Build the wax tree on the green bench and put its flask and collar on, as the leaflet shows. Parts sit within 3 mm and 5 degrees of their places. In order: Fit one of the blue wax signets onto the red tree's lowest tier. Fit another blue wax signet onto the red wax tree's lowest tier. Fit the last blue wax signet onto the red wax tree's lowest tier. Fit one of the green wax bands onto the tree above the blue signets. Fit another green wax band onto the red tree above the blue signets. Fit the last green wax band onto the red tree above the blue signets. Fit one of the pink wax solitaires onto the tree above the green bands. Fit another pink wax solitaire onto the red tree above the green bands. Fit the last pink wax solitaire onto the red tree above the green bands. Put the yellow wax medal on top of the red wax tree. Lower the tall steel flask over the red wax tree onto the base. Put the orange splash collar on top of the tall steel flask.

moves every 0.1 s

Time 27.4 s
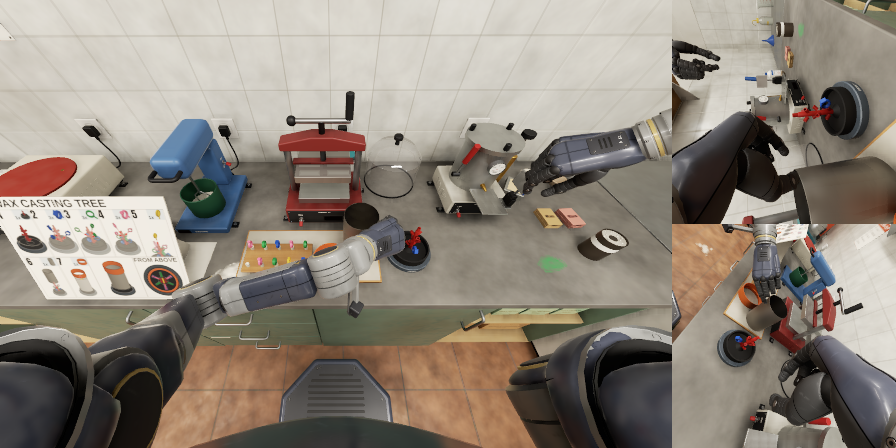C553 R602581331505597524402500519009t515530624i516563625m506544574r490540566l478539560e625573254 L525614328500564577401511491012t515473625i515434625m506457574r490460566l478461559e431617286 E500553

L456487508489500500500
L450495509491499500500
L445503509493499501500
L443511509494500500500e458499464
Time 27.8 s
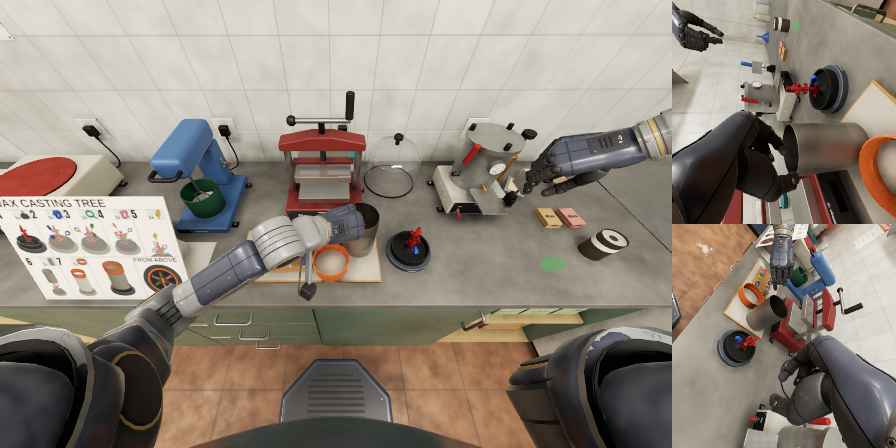C553 R602581331505597524402500519009t515530624i516563625m506544574r490540566l478539560e625573254 L502614332500573568401509490012t515473625i515434625m506457574r490460566l478461559e415616278 E500553

L443516510495500500500e460497459
L443519510495499500500e464494458
L442520510495499500500e468490460
L443520511495500500500e473488464
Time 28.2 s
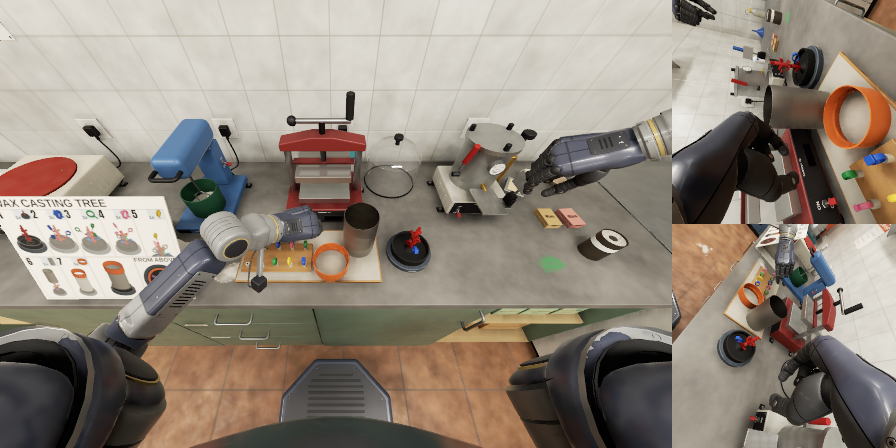C553 R602581331505597524402500519009t515530624i516563625m506544574r490540566l478539560e625573254 L477623337500578563401509489012t515473625i515434625m506457574r490460566l478461559e399614260 E500553

L446519510496500500500e479488471
L453517508496500501500e484490478
L462516506497500501500e490492484
L472519504497500500500
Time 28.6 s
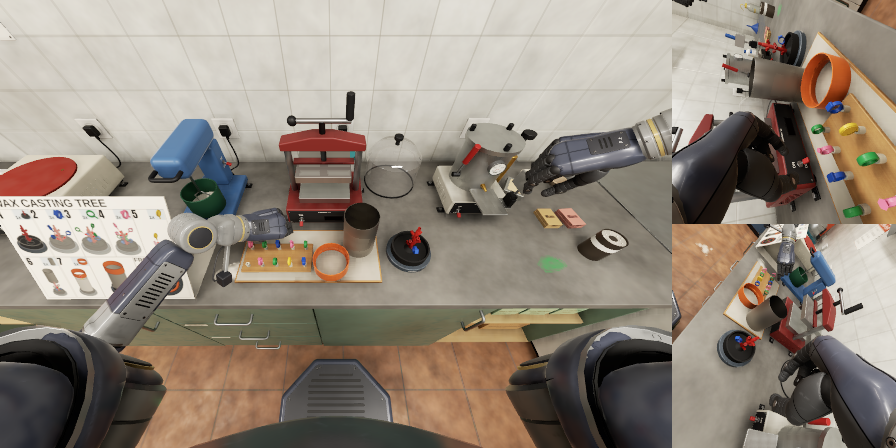C553 R602581331505597524402500519009t515530624i516563625m506544574r490540566l478539560e625573254 L458631340500581559401508489012t515473625i515434625m506457574r490460566l478461559e392609248 E500553

L479524503
L488523501
L495518500
L499510499
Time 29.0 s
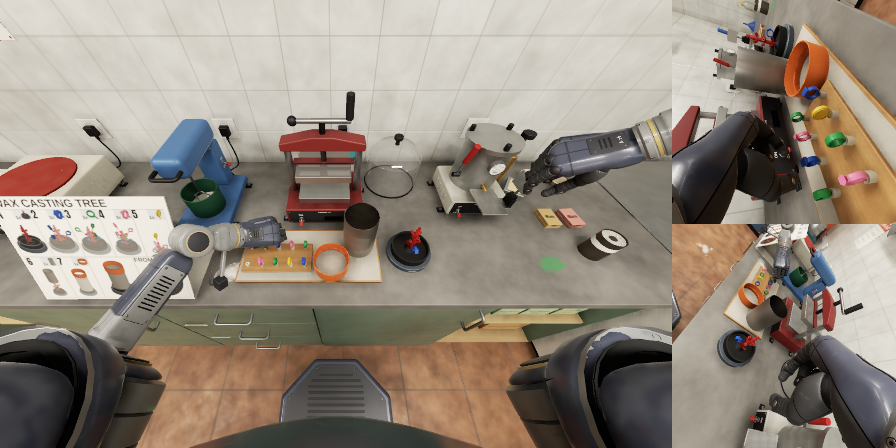C553 R602581331505597524402500519009t515530624i516563625m506544574r490540566l478539560e625573254 L454640341500582558401508489012t515473625i515434625m506457574r490460566l478461559e393611244 E500553

hold
hold
hold
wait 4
L500505499t500497500i500502500
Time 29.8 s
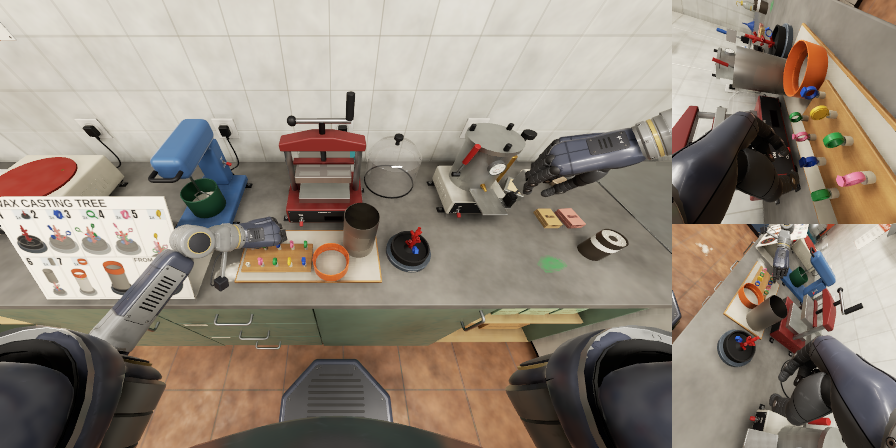C553 R602581331505597524402500519009t515530624i516563625m506544574r490540566l478539560e625573254 L454641341500582558401508489012t515473625i515434625m506457574r490460566l478461559e393611244 E500553

L501511498499500500500t500494499i500505499m500500498r500500498l501500498
L500513498t500498500i500501500m499500500r499500500l501500500
L500514499t500495499i500505499m500500499r500500499l500500499
L499513499t500502500i500499500m500500501r500500501l500500501
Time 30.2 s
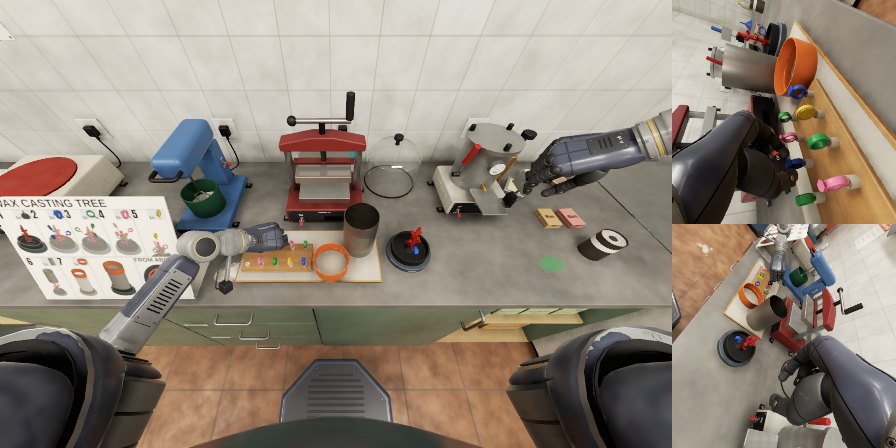C553 R602581331505597524402500519009t515530624i516563625m506544574r490540566l478539560e625573254 L454647341500582557401508489005t515468624i515438625m506457573r490460565l479461559e395613243 E500553

L499511499
L500506499i500498501
hold
hold
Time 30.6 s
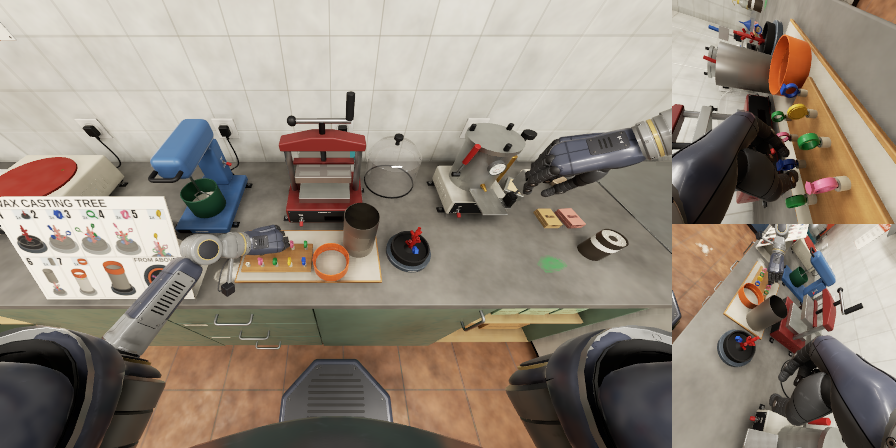C553 R602581331505597524402500519009t515530624i516563625m506544574r490540566l478539560e625573254 L455649341500582557401508488009t515470624i516436626m506457574r490460566l479461559e396614242 E500553

hold
hold
L499500499
Lt500496500i500505500
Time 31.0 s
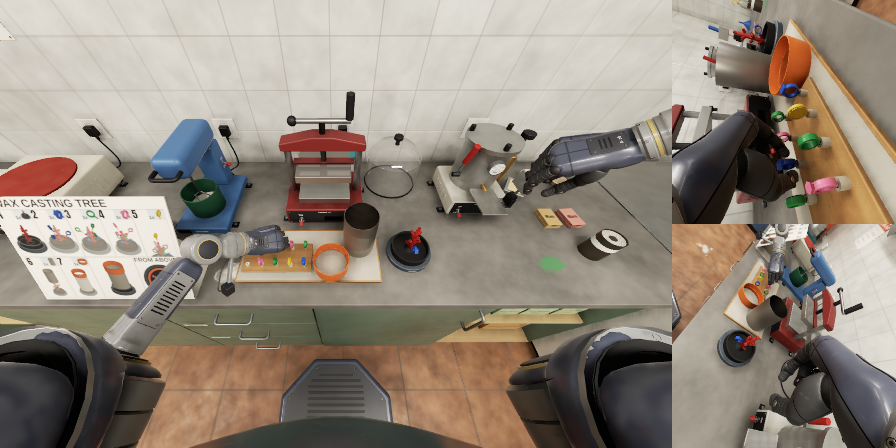C553 R602581331505597524402500519009t515530624i516563625m506544574r490540566l478539560e625573254 L454649341500582557401508489009t515470624i516436626m506457574r490460566l479461559e396614242 E500553

Lt500495500i500506500
Li500506500
Lt500496500i501506500
Lt500496500i501506500
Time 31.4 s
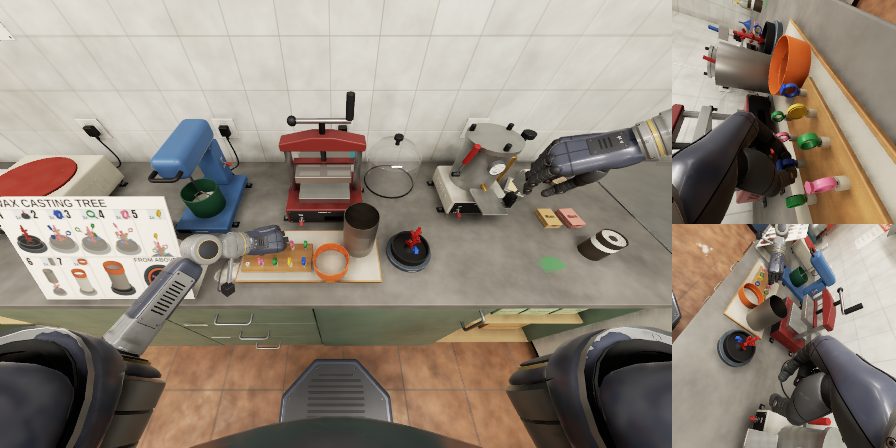C553 R602581331505597524402500519009t515530624i516563625m506544574r490540566l478539560e625573254 L454649341500582557401508488000t515465624i516443626m506457574r490460566l479461559e396614242 E500553

Li501507499
Lt500496500
Lt500496500
Lt500496500
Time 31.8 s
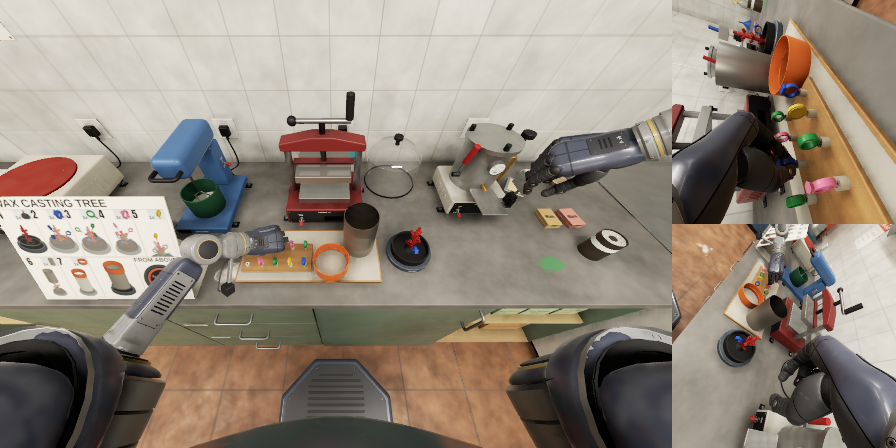C553 R602581331505597524402500519009t515530624i516563625m506544574r490540566l478539560e625573254 L454649341500582557401508488000t515462625i517448625m506457574r490460566l479461559e396614242 E500553

Lt500499500
Lt501496498i501505498m500500498r500500498l500500499
Lm500500497r500500497l500500497
L499499499t501495498i501506498m500500497
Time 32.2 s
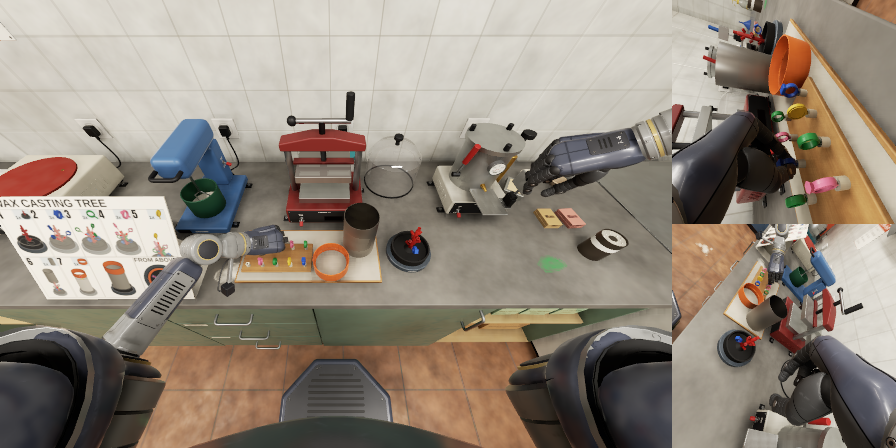C553 R602581331505597524402500519009t515530624i516563625m506544574r490540566l478539560e625573254 L454649341500582557401508488000t515461624i517449625m506457572r490460564l478461557e396614242 E500553

L499496499t500495499m500500497r500500497l501499497
L500492499m500500497
L500489499m500500497r500499498l500499498
L499485499r500499498
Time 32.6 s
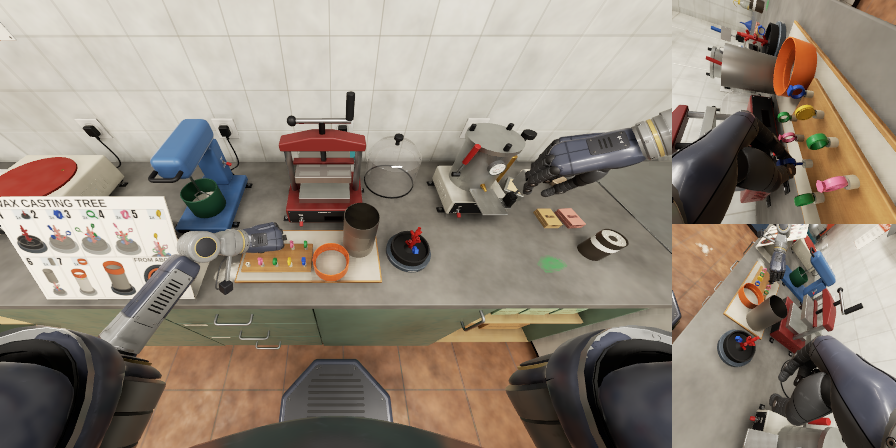C553 R602581331505597524402500519009t515530624i516563625m506544574r490540566l478539560e625573254 L454645341500582557401508489000t515461624i517449625m506456568r490459561l479460555e395613243 E500553

L501479499500499500500t501494498
L504473499r500499499
L511469500499498499500m500499499e492490517
L519469500498497498500
